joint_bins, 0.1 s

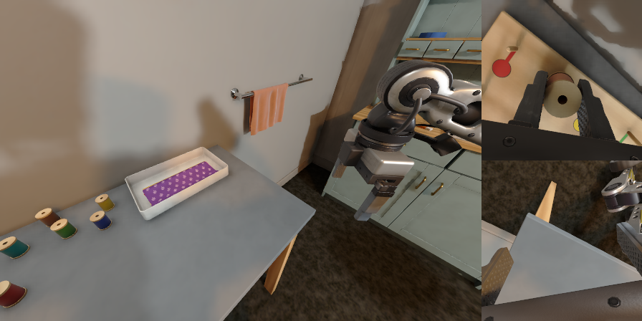R joints 83 70 -63 127 -80 107 -19, 330 -275 162, 0 0 -100, -97 23 0, 108. L joints 105 101 -103 59 -99 75 23, 243 775 73, 13 24 -96, 89 -45 0, 30. Torso joints 335. Base. Camera 126 -12 422, 79 -11 -60, -14 -99 0

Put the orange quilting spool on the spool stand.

128 128 128 128 128 128 128 250 127 128 127 128 129 127 128 60 128 128 128 128
